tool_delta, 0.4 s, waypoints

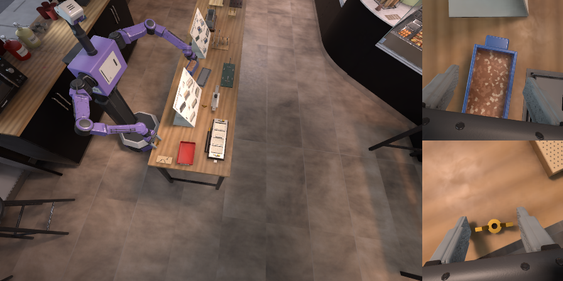R -389 1344 585, 44 88 -19, -40 0 -91, 68. L -135 1255 1458, 16 87 46, 94 1 -35, 94. Base. Camera 1367, 4 91 42, 100 -4 0

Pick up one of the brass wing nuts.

R500500500 L451501564499500500500 B500500500
